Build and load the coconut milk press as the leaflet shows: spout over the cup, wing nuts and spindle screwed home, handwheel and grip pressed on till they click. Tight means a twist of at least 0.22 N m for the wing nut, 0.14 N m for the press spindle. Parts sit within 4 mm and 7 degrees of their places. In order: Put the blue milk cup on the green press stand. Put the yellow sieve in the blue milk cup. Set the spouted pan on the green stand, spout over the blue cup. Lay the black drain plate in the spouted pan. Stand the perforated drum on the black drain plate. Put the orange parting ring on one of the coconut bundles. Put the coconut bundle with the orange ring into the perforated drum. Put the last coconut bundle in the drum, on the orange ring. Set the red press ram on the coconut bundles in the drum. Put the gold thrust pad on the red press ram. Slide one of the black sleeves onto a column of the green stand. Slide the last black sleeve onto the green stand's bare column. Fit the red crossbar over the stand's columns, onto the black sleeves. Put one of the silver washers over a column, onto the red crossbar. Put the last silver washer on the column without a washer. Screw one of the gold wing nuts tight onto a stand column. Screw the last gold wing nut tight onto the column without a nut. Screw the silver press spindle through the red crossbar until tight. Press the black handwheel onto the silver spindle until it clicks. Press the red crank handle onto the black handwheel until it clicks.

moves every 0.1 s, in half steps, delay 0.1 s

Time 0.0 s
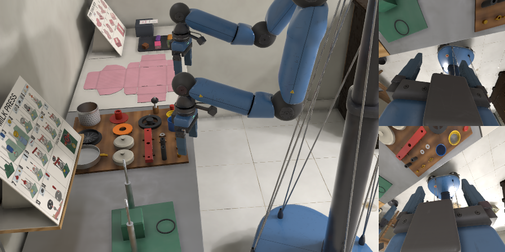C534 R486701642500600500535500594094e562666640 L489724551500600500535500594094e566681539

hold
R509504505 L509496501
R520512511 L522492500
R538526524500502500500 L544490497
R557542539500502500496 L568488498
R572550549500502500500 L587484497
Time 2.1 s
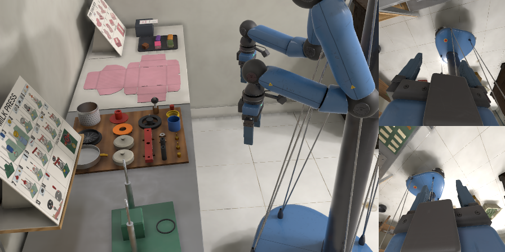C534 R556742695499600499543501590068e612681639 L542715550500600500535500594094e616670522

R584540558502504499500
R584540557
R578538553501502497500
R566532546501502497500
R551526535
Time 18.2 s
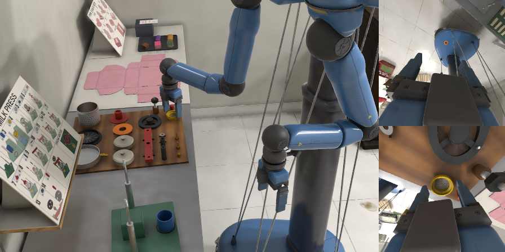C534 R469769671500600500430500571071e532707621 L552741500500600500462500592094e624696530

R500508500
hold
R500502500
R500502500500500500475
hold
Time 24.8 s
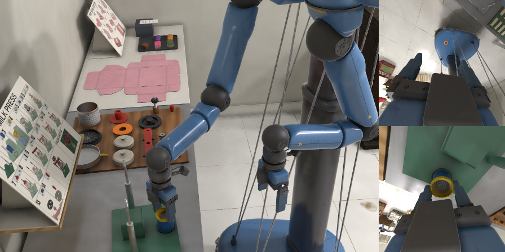C534 R468762508500600500430500571056e513693572 L552741500500600500462500592094e624696530

hold
hold
hold
R500488500
R500472500
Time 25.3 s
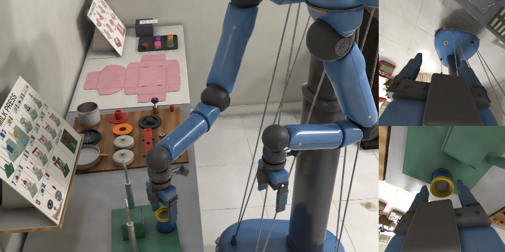C534 R468761508500600500430500571072e513692572 L552741500500600500462500592094e624696530

R500454515500504500500
R497442545500514500500
R493446572500526500500
R488458591500532500500
R484472604502534499495
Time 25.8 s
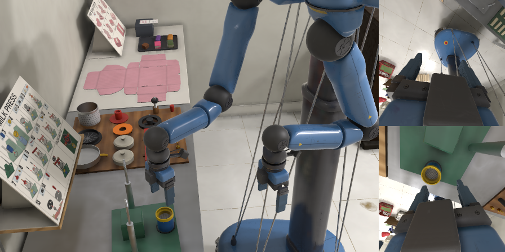C534 R466748519500600499440500580072e516697579 L552741500500600500462500592094e624696530

R481484607502536499500
R478494606502536499488
R476502605500536500500
R476508605500536500482
R474512606502536499500
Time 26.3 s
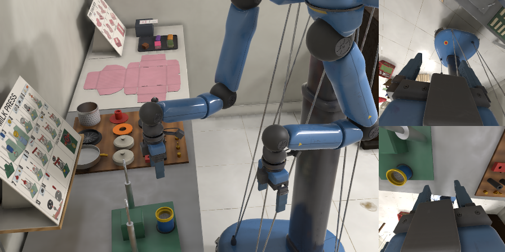C534 R461746547500600499469501595053e521703595 L552741500500600500462500592094e624696531

R474514606502536499490
R476514605503536501500
R476514605503536501490
R476514605500536500500
R477514602500536500493
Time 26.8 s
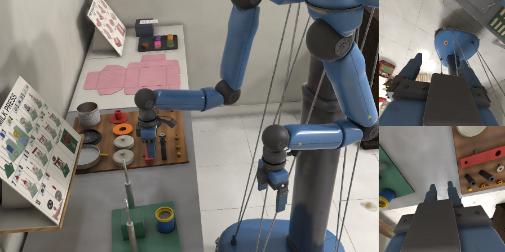C534 R454749576500600500503500600030e526706606 L552741500500600500462500592094e624696531

R478514604503536501500
R476514605503536501496
R478512604500534500500
R478510606500534500500
R478508606503536501500
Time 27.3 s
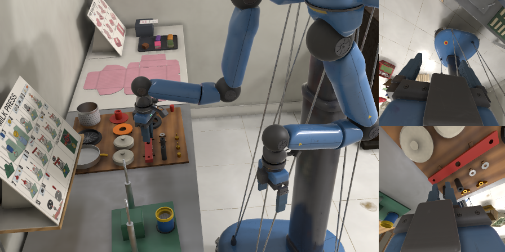C534 R448753604500600499536501593019e527706611 L552741500500600500462500592094e624696531

R480508605503536501500
R480508605502536499500
R480508605502536499500
R478506606503536501500
R481506607501536502500
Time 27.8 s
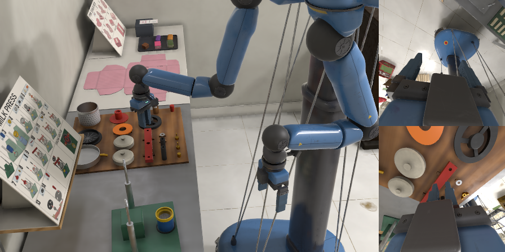C534 R442755633500600500565500576019e521705617 L552741500500600500462500592094e624696531

R481506607500534500500
R480506605502534499500
R480506605502536499500
R482506604500536500500
R483504606501536502500
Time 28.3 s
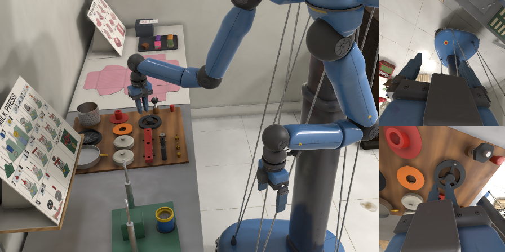C534 R437757662500600499587500549019e511701627 L552741500500600500462500592094e624696531

R484504599503532501500
R485504586502528499500
R489504567502522499500
R493504546501516502500
R495504526501510502500
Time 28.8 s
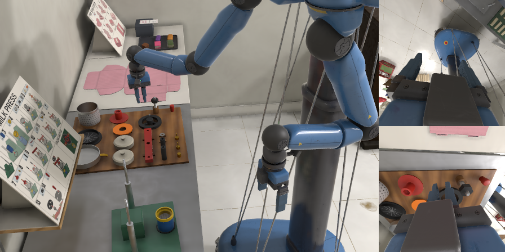C534 R434759686500600500597500525019e500692641 L552741500500600500462500592094e624696531

R497500510
hold
hold
R500500500
B499499503
B496495511
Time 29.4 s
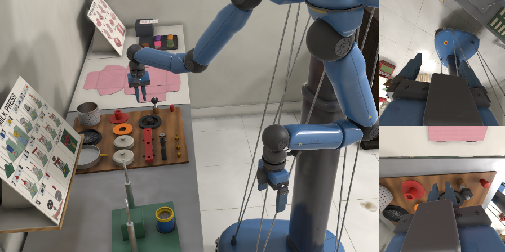C534 R433759688500600500598500522019e499691643 L552741500500600500462500592094e624696530

B492490523
B488485534
B484481545
B481477554
B479473562
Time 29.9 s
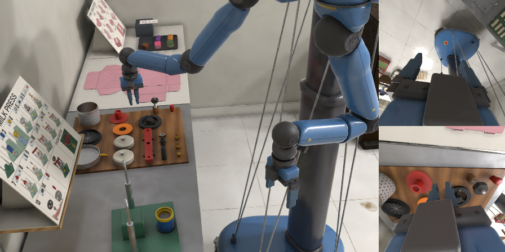C534 R424759679500600500595500532019e494691642 L561742505500600500452500588094e630696543

B477470569
B476469574
B475468576
B475467576
B475467575
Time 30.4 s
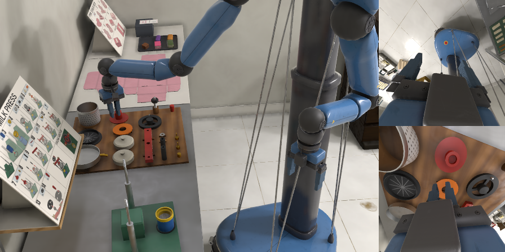C534 R405759655500600500583500556019e483691637 L583741522500600500431500572094e640696577

B476469572
B478472566
B481475559
B483479550
B486483540
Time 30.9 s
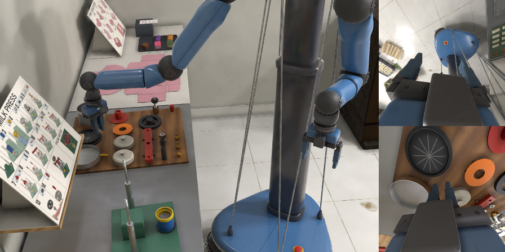C534 R394759627500600500566500575019e473691629 L600741545500600500415500552094e641696612

B490488529
B494493518
hold
hold
R500510496 B500500500
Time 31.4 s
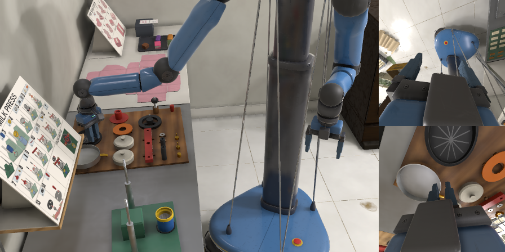C534 R391759615500600500558500581019e470691625 L604741554500600500410500543094e639696625

R500524494
R498530494
R498528494
R500528496
R501528497
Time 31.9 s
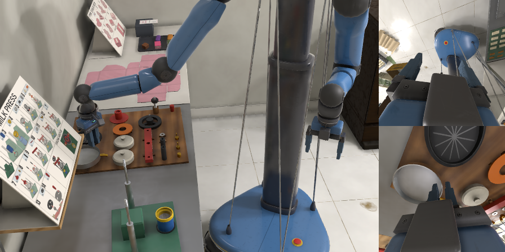C534 R391765614500600500558500581019e468689625 L604741554500600500410500543094e639696625

R499520498
R500510500
R500506500
hold
R500502500
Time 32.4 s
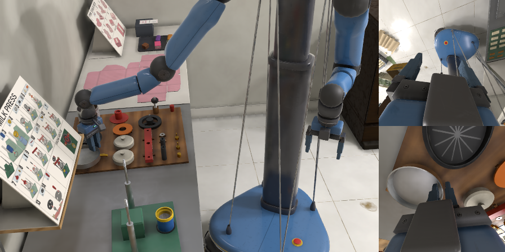C534 R391770613500600500558500581019e467688624 L604741554500600500410500543094e639696625

R500500500500500500481
hold
hold
hold
hold
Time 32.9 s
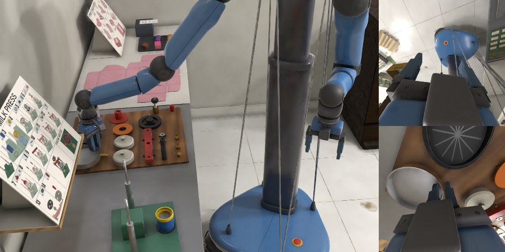C534 R391770613500600500558500581013e467688624 L604741554500600500410500543094e639696625

hold
hold
hold
R502482499
R509464496
R530444488
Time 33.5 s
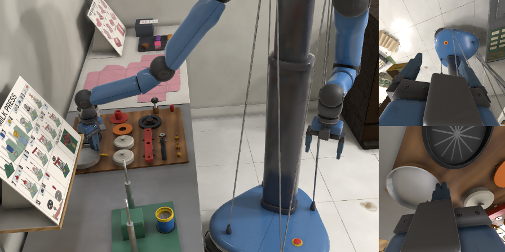C534 R391769614500600500558500581003e467689624 L604741554500600500410500543094e639696625

R555432475
R574436463
R583450455
R587462449499498498500
R587470443
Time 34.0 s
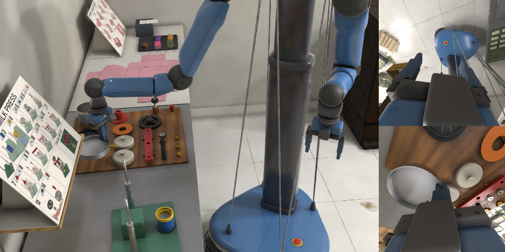C534 R406754606499600500558500581003e485699623 L604741554500600500410500543094e639696625

R587478438
R588484436
R588488436
R588490434
R586494430500498500500
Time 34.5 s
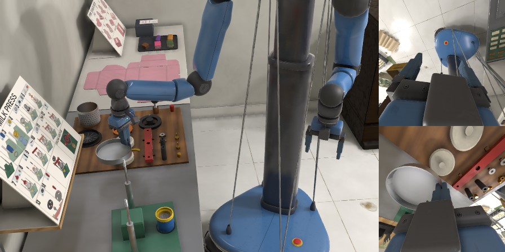C534 R430748590500600500557500582003e502705622 L604741554500600500410500543094e639696625

R583496429
R581496428
R580498426497500499500
R576498421
R575498420
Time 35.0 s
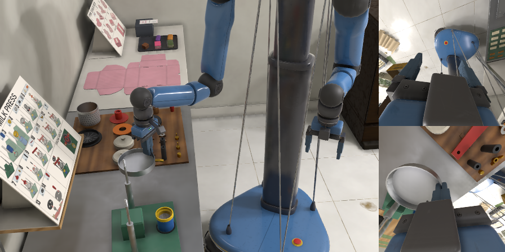C534 R453747570500600501556500583003e511706622 L604741554500600500410500543094e639696625

R571498415
R565498411497498499500
R554498405
R537496401
R506492398498500501500
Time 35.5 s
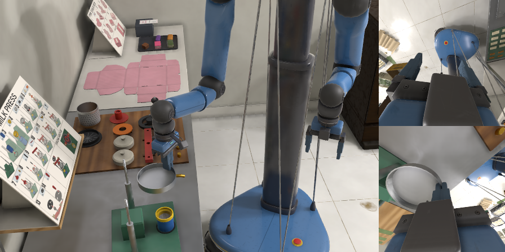C534 R471747547500600501556499583003e512705614 L604741554500600500410500543094e639696625

R474488400
R445488412
R423492428498498501500
R416500448
R423506465
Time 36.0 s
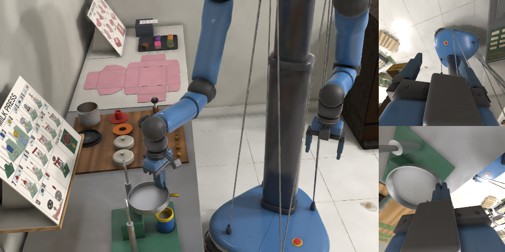C534 R463745523501600501555499584003e501695592 L604741554500600500410500543094e639696625

R446512479
R470514491
R488510496
R495502498
hold
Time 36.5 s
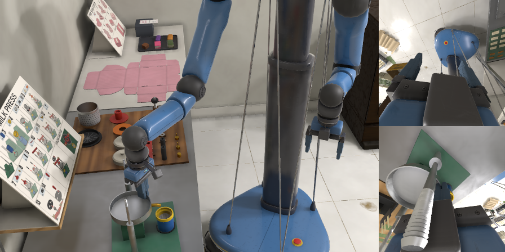C534 R451749518500600501555499584003e493689585 L604741554500600500410500543094e639696625

R498498501498500501500
hold
hold
R500498500
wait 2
R498504496498496501500
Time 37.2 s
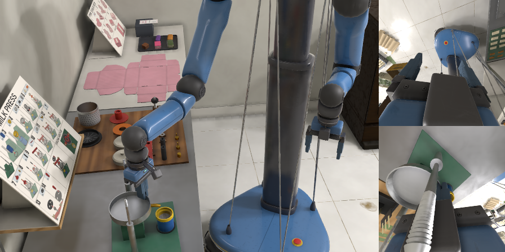C534 R450749518500600500555500584003e493689585 L604741554500600500410500543094e639696625

R496512495498494501500
R497514497
R500512500
R501512502
R501512502
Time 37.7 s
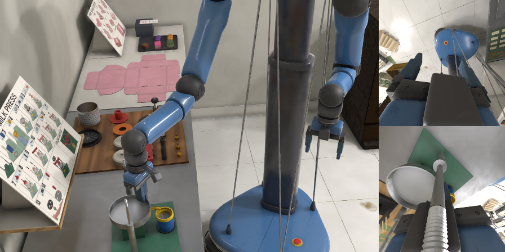C534 R450752517500600500552500585003e492688584 L604741554500600500410500543094e639696625

R500508500
R499504498
hold
hold
R503500501500500500512
